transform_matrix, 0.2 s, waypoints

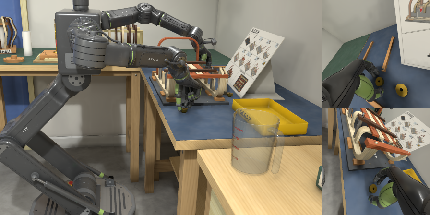R 403 -323 865, 0 -1 -100, 70 71 0, 38, tips 15 20 125, 24 73 125, 6 73 125, -10 40 66, -22 39 60. L 659 299 865, 0 0 -100, -70 -71 0, 38, tips 15 -21 124, 23 -73 125, 6 -73 126, -10 -40 66, -21 -39 60. Base. Camera 120 -1477 1264, 16 93 -33, 99 -16 4
right matrix: -0.715 0.699 0.003 0.403 0.699 0.715 -0.006 -0.323 -0.006 -0.002 -1.000 0.865; gripper: 0.038; thumb: 0.015 0.020 0.125; index: 0.024 0.073 0.125; middle: 0.006 0.073 0.125; ring: -0.010 0.040 0.066; little: -0.022 0.039 0.060
left matrix: 0.709 -0.705 0.002 0.659 -0.705 -0.709 0.003 0.299 -0.001 -0.004 -1.000 0.865; gripper: 0.038; thumb: 0.015 -0.021 0.124; index: 0.023 -0.073 0.125; middle: 0.006 -0.073 0.126; ring: -0.010 -0.040 0.066; little: -0.021 -0.039 0.060
base: 0.000 0.000 0.000

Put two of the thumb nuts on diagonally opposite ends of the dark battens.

right matrix: -0.715 0.699 0.003 0.403 0.699 0.715 -0.006 -0.322 -0.006 -0.002 -1.000 0.857; thumb: 0.015 0.020 0.124; ring: -0.010 0.040 0.067; little: -0.021 0.039 0.060
left matrix: 0.709 -0.705 0.003 0.659 -0.705 -0.709 0.004 0.298 -0.001 -0.004 -1.000 0.857; thumb: 0.015 -0.020 0.124; index: 0.023 -0.072 0.125; middle: 0.006 -0.073 0.125; ring: -0.010 -0.041 0.066
